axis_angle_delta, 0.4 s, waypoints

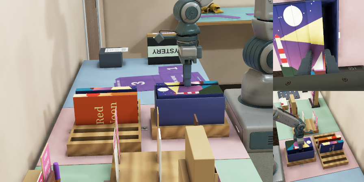R 336 75 952, 0 0 -100, 2 -100 0, 26. Camera 459 1358 1379, 3 -94 -33, -100 -2 -4

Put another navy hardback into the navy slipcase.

position: 0.1 0.0 0.1; rotation: 0.76 -0.59 -0.25 0.2; gripper: 4.6
